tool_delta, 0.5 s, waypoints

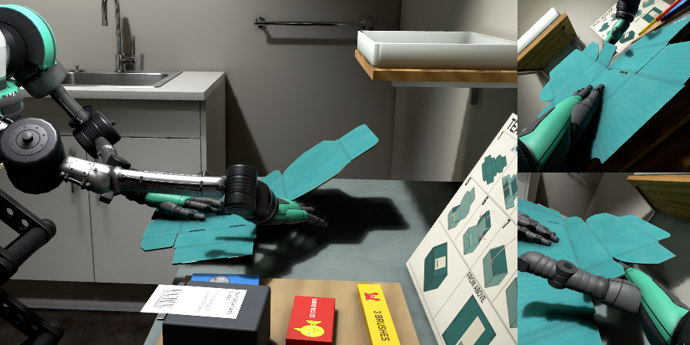R 39 453 1141, 7 95 30, 61 -28 74, 96, tips 122 1 32, 27 141 100, 5 153 102, -18 145 97, -40 121 88. L -132 499 1300, 44 90 -8, -88 44 19, 35, tips 56 -104 74, 26 -148 91, 3 -159 95, -19 -149 92, -40 -124 83. Base. Camera 1245, 0 26 97, 100 -1 0

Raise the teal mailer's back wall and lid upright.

R515499427501495467500t500500500i500502497m500500500r500500501l500502497 L500509511493500501482t500500501i502510510m503510512r502509510l500502502 B500500500
